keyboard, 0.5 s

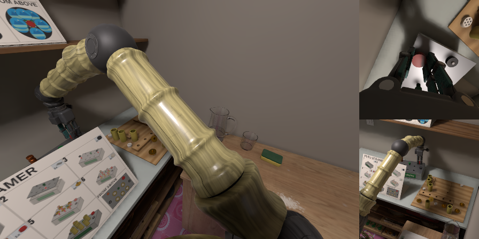R -572 455 534, -1 100 -1, 99 1 -16, 31. Base. Camera 570, 0 56 83, 100 0 0

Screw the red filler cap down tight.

> w1 e24 x31
